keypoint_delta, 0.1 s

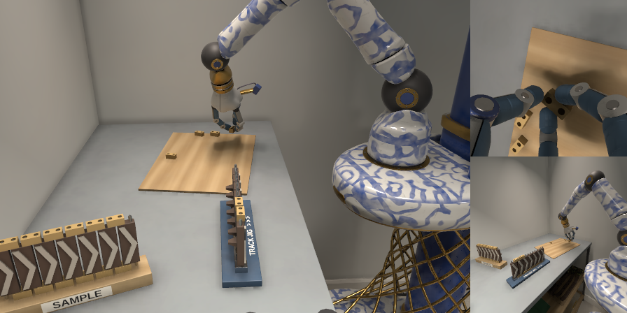R -10 462 1189, 17 90 39, -37 43 -82, 14, tips 0 -14 147, 14 8 147, -13 7 147. Base. Camera 1375, 0 43 90, 100 1 0

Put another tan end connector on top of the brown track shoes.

R503482443494503497500499503t500500500i496499499m502500499 B500500500
